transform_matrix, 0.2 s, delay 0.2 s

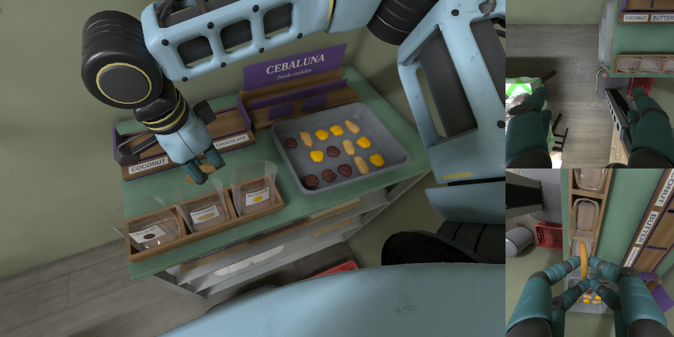R 369 -27 1065, 4 -23 -97, 99 16 0, 6, tips 19 -18 130, 19 4 129, -19 5 131, -19 -6 130. L 329 320 1220, 0 0 -100, 0 -100 0, 112, tips 19 66 131, 19 -66 131, -19 -66 131, -19 66 131. Base. Head -20 57. Camera 119 -22 1416, 50 -19 -84, -34 -94 0
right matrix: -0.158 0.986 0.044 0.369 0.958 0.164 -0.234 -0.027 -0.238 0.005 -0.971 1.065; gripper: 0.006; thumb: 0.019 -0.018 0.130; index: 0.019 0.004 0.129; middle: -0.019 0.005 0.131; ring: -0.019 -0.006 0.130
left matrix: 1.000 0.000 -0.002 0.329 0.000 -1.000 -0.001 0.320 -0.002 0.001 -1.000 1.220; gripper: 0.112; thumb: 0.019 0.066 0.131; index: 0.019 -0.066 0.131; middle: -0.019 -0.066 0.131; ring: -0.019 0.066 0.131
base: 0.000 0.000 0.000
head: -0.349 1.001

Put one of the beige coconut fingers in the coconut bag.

right matrix: -0.016 1.000 0.003 0.360 0.966 0.016 -0.258 -0.005 -0.258 -0.001 -0.966 1.028; gripper: 0.001; thumb: 0.019 -0.012 0.128; index: 0.019 -0.004 0.125; middle: -0.019 -0.007 0.125; ring: -0.019 0.005 0.125
